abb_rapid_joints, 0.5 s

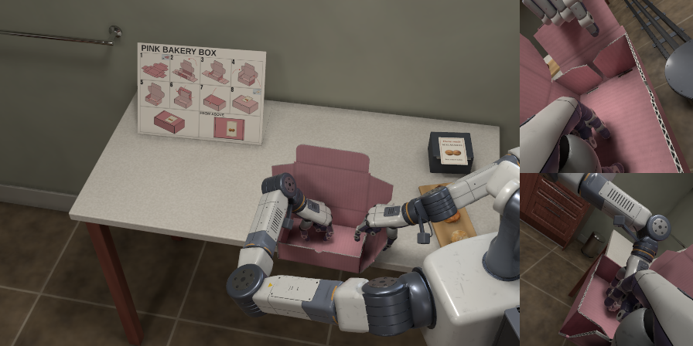R joints 88 22 -102 121 38 -42 62, 404 125 107, 8 26 -96, 45 85 27, 38, tips 15 9 124, 15 80 126, 6 44 73, -10 40 65, -21 39 59. L joints 53 48 -55 84 100 -83 -76, 522 235 18, 2 2 -100, 22 97 2, 22, tips 15 -21 124, 15 -71 125, 6 -44 74, -10 -40 66, -21 -39 59. Torso joints 642. Camera -640 586 1540, 69 -12 -72, -22 -97 -5
T_ROB_R: MoveAbsJ [87.5,22.0,-102.2,121.1,37.7,-41.8,62.1], vmax, fine, tool0;
T_ROB_R: g_MoveTo 38.0;
T_ROB_R: Set_thumb [14.7,8.8,124.4];
T_ROB_R: Set_index [14.9,79.8,125.5];
T_ROB_R: Set_middle [6.4,43.9,72.9];
T_ROB_R: Set_ring [-9.6,40.0,64.8];
T_ROB_R: Set_little [-21.0,38.9,59.1];
T_ROB_L: MoveAbsJ [52.9,47.8,-55.0,84.4,100.0,-83.1,-75.9], vmax, fine, tool0;
T_ROB_L: g_MoveTo 21.5;
T_ROB_L: Set_thumb [14.7,-20.9,124.2];
T_ROB_L: Set_index [15.2,-71.3,125.2];
T_ROB_L: Set_middle [5.8,-43.5,73.8];
T_ROB_L: Set_ring [-9.7,-40.3,66.3];
T_ROB_L: Set_little [-21.4,-39.0,59.4];
Set_torso [641.6];

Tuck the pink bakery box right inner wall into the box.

T_ROB_R: MoveAbsJ [97.6,11.8,-103.2,108.1,60.9,-40.5,52.1], vmax, fine, tool0;
T_ROB_R: g_MoveTo 40.4;
T_ROB_R: Set_thumb [14.9,7.6,124.5];
T_ROB_R: Set_index [14.8,80.1,125.4];
T_ROB_R: Set_middle [6.4,43.5,75.0];
T_ROB_R: Set_ring [-9.5,39.9,66.5];
T_ROB_R: Set_little [-20.8,38.9,59.6];
T_ROB_L: MoveAbsJ [52.5,47.2,-55.8,83.8,98.7,-82.6,-76.0], vmax, fine, tool0;
T_ROB_L: g_MoveTo 29.9;
T_ROB_L: Set_thumb [14.8,-20.7,124.1];
T_ROB_L: Set_index [13.1,-88.7,126.3];
T_ROB_L: Set_middle [5.7,-43.5,73.8];
T_ROB_L: Set_ring [-9.7,-40.3,65.7];
T_ROB_L: Set_little [-21.6,-39.0,59.5];
Set_torso [640.5];
